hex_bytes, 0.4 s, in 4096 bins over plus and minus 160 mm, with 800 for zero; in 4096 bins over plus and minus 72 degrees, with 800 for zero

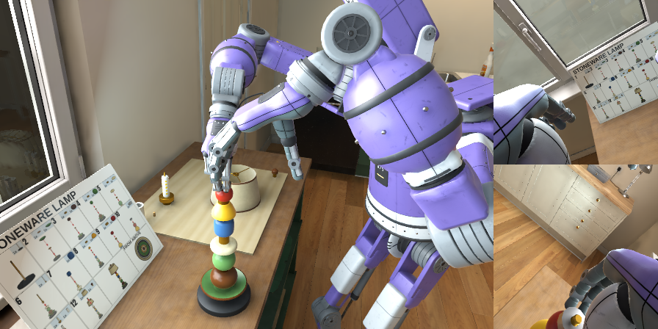R -39 381 693, 0 100 0, -17 0 -99, 24, tips 15 27 124, 24 66 125, 6 66 125, -10 41 58. L 24 239 476, -1 100 0, 100 1 -9, 96, tips 15 12 123, 21 -106 124, 4 -106 125, -13 -107 122. Base. Camera 722, 1 44 90, 100 -3 0

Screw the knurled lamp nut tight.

8008098078017FEBE3E678008008008008008008008008008008077F3800800800800800800000800800800800800800800800800800800800800800800
